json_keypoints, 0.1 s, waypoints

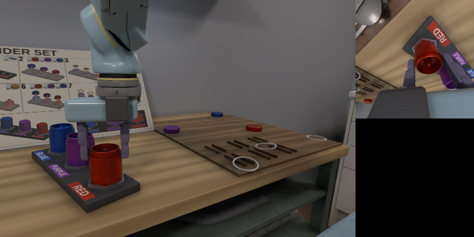R 430 318 71, 0 0 -100, 38 93 0, 51. Base. Camera 73 430 206, 83 -51 -21, -52 -85 2
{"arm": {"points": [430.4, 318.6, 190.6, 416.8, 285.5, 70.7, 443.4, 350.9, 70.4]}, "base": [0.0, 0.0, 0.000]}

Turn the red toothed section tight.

{"arm": {"points": [432.9, 313.4, 190.1, 424.4, 272.1, 70.6, 441.6, 352.0, 69.7]}, "base": [0.0, -0.2, -0.001]}
